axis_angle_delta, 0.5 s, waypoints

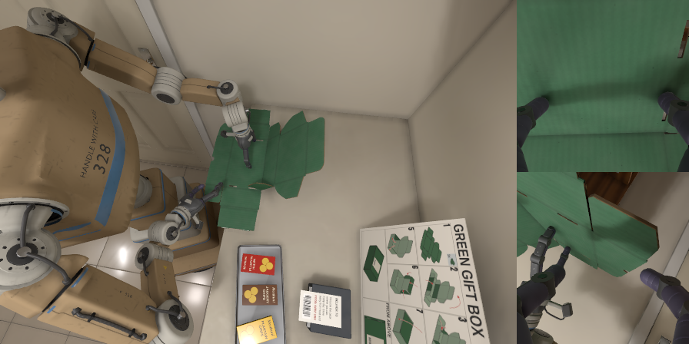R 279 -61 884, 57 66 -49, -81 35 -48, 72, tips 0 -45 146, 0 44 147. L 462 49 858, 14 -6 -99, 38 93 0, 106, tips 0 62 146, 0 -61 146. Base. Camera 403 -403 1670, 7 41 -91, 97 -25 -4

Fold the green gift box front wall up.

right position: 2.6 2.6 -3.6; rotation: -0.41 -0.90 0.12 5.5; gripper: 7.3; thumb: 0.0 0.0 0.0; index: 0.0 0.0 0.0
left position: -0.6 0.3 -1.3; rotation: 0.92 0.18 -0.33 1.7; gripper: 9.1; thumb: 0.0 -0.9 0.2; index: 0.0 0.8 0.2
base: 0.0 0.0 0.0
